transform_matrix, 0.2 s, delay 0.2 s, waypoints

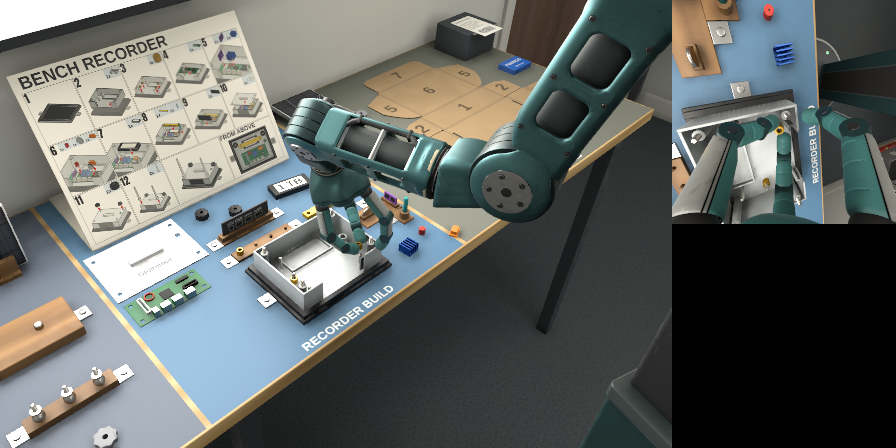R 378 116 856, -26 -23 -94, -91 37 16, 25, tips 0 -16 154, 28 16 153, -13 7 152. Base. Camera -226 462 1486, 68 -34 -65, -44 -90 1
matrix: -0.311 -0.915 -0.258 0.378 -0.900 0.371 -0.229 0.116 0.305 0.161 -0.939 0.856; gripper: 0.025; thumb: 0.000 -0.016 0.154; index: 0.028 0.016 0.153; middle: -0.013 0.007 0.152
base: 0.000 0.000 0.000

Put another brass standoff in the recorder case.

matrix: -0.387 -0.910 -0.148 0.375 -0.862 0.414 -0.291 0.118 0.326 0.015 -0.945 0.855; gripper: 0.023; thumb: 0.000 -0.014 0.153; index: 0.029 0.017 0.153; middle: -0.011 0.007 0.151
